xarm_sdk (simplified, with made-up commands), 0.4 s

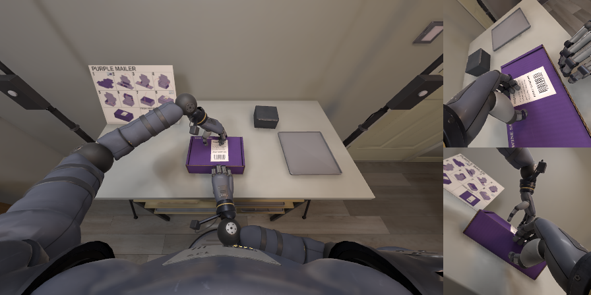R 383 22 359, 72 10 -69, 68 10 72, 25, tips 15 27 124, 21 66 125, 4 66 126, -13 67 122, -27 69 109. L 522 36 393, -6 11 -99, -18 98 12, 47, tips 15 -16 125, 21 -77 125, 3 -78 126, -12 -78 122, -28 -81 109. Base. Head 0 54. Camera 121 0 920, 58 0 -81, 0 -100 0
right.set_servo_cartesian([382.6, 22.0, 358.7, 133.6, -0.1, 98.1])
right.set_gripper_position(219)
right.move_thumb(14.9, 26.6, 124.5)
right.move_index(20.7, 66.4, 125.2)
right.move_middle(3.5, 66.4, 125.5)
right.move_ring(-12.5, 67.4, 121.7)
right.move_little(-27.0, 68.9, 109.4)
left.set_servo_cartesian([522.3, 36.1, 393.3, 173.1, -2.4, -169.1])
left.set_gripper_position(416)
left.move_thumb(14.7, -15.7, 124.8)
left.move_index(21.2, -77.4, 124.9)
left.move_middle(2.7, -78.0, 125.7)
left.move_ring(-12.3, -78.1, 121.8)
left.move_little(-27.6, -80.6, 109.3)
base.move(0.0, 0.0, 0.0)
head.move(0.0, 54.5)

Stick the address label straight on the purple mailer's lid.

right.set_servo_cartesian([389.1, 21.3, 348.1, 132.1, -0.1, 98.5])
right.set_gripper_position(217)
right.move_thumb(14.7, 26.9, 124.6)
right.move_middle(4.5, 67.4, 125.3)
right.move_ring(-12.5, 67.2, 121.9)
right.move_little(-27.1, 69.1, 109.4)
left.set_servo_cartesian([483.0, 39.7, 387.2, 172.0, -2.9, -169.4])
left.set_gripper_position(442)
left.move_thumb(15.0, -15.7, 124.3)
left.move_index(21.2, -77.5, 124.8)
left.move_middle(4.5, -84.6, 127.8)
left.move_ring(-12.3, -78.0, 121.8)
left.move_little(-27.6, -80.5, 109.3)
head.move(-0.1, 54.4)
